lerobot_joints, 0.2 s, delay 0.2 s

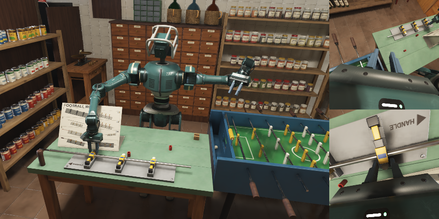R joints 77 39 -92 53 -94 71 18, 603 -355 66, 9 -1 -100, -4 -100 0, 34. L joints 106 87 -68 89 112 -91 154, 430 468 456, 55 -40 -73, -58 -81 0, 32. Torso joints 490. Base. Camera 1702 161 927, -90 -7 -44, -10 99 4
{"right_j1.pos": 77.0, "right_j2.pos": 39.0, "right_j3.pos": -91.9, "right_j4.pos": 53.4, "right_j5.pos": -94.0, "right_j6.pos": 70.8, "right_j7.pos": 17.9, "right_grip.pos": 31, "left_j1.pos": 106.4, "left_j2.pos": 87.4, "left_j3.pos": -67.9, "left_j4.pos": 89.0, "left_j5.pos": 112.4, "left_j6.pos": -90.7, "left_j7.pos": 154.4, "left_grip.pos": 29, "t1.pos": 490.3, "forward.pos": 0.0, "left.pos": 0.0, "turn_left.pos": 0.0}

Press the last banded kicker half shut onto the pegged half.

{"right_j1.pos": 78.4, "right_j2.pos": 33.0, "right_j3.pos": -90.5, "right_j4.pos": 41.5, "right_j5.pos": -92.1, "right_j6.pos": 73.1, "right_j7.pos": 10.5, "right_grip.pos": 31, "left_j1.pos": 106.4, "left_j2.pos": 87.4, "left_j3.pos": -67.9, "left_j4.pos": 89.1, "left_j5.pos": 112.4, "left_j6.pos": -90.7, "left_j7.pos": 154.4, "left_grip.pos": 29, "t1.pos": 490.4, "forward.pos": 0.0, "left.pos": 0.0, "turn_left.pos": 0.0}
